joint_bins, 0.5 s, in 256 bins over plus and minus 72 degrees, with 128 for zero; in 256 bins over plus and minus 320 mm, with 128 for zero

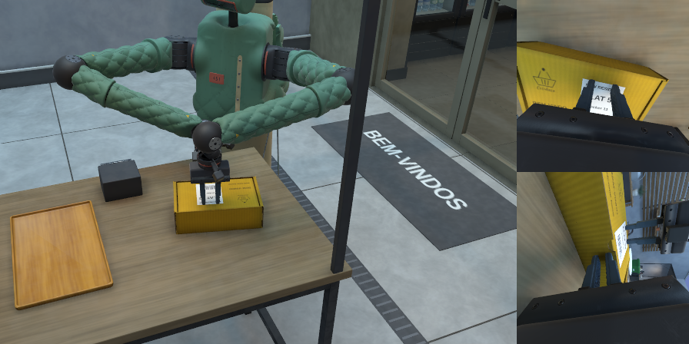R joints 102 25 -111 120 16 -68 12, 770 109 61, 88 34 -34, 32 13 94, 11. L joints 108 32 -107 82 105 -85 68, 906 160 93, 0 0 -100, 36 -93 0, 30. Torso joints 458. Base. Camera 2167 573 1036, -82 -18 -54, -22 97 2

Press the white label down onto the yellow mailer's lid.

128 128 128 128 128 128 128 26 129 131 129 138 127 128 136 70 128 128 128 128
